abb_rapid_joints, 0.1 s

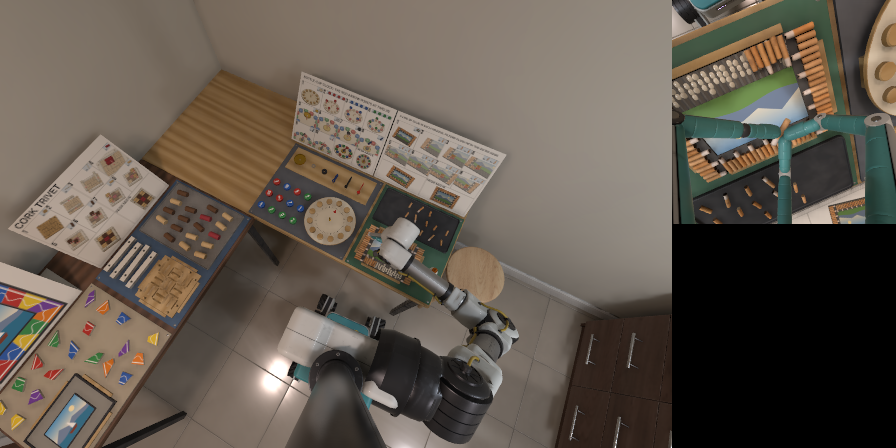R joints 33 30 -72 120 33 -90 43, 433 -11 37, 17 12 -98, 82 54 21, 3, tips 0 -11 166, 5 4 167, -5 4 168. Torso joints 485. Camera 27 16 1178, 33 15 -93, 39 -92 0
MoveAbsJ [33.3,30.3,-72.3,119.5,33.0,-89.6,43.1], vmax, fine, tool0;
g_MoveTo 2.6;
Set_thumb [0.0,-10.7,166.3];
Set_index [5.2,3.8,167.0];
Set_middle [-4.6,3.9,167.6];
Set_torso [485.2];

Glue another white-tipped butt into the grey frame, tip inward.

MoveAbsJ [35.5,37.3,-78.9,125.0,37.6,-80.1,17.0], vmax, fine, tool0;
g_MoveTo 0.2;
Set_thumb [0.0,-7.4,165.0];
Set_index [1.6,0.8,164.4];
Set_middle [-0.4,0.7,164.4];
